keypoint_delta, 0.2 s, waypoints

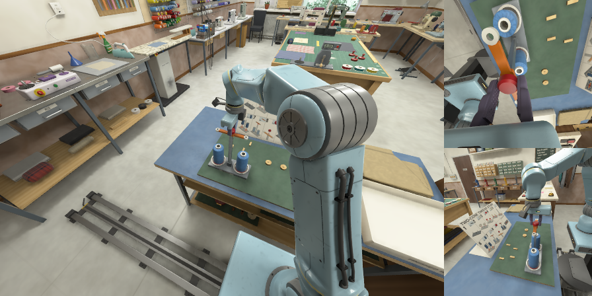R 46 403 481, 0 100 0, 43 0 90, 29. Base. Head 23 48. Camera 676, 0 74 67, 100 0 0

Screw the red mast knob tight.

R503500499508500528491500470 B500500500
